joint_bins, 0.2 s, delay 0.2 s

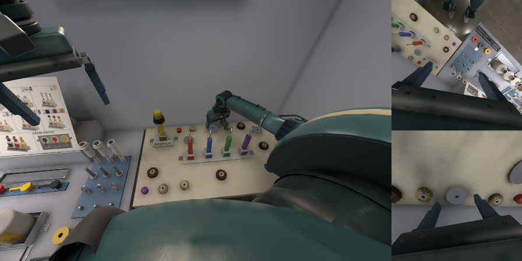R joints 34 47 -35 70 51 -71 16, 535 -432 52, 25 -3 -97, 14 99 0, 79. L joints 118 22 -91 94 -63 98 -107, 414 49 448, 0 0 -100, 0 100 0, 110. Torso joints 494. Base. Head -31 47. Camera 97 -41 621, 58 -35 -73, -52 -85 0

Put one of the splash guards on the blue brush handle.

129 124 127 119 127 133 125 183 128 128 128 128 128 128 128 255 128 128 128 128 128 128
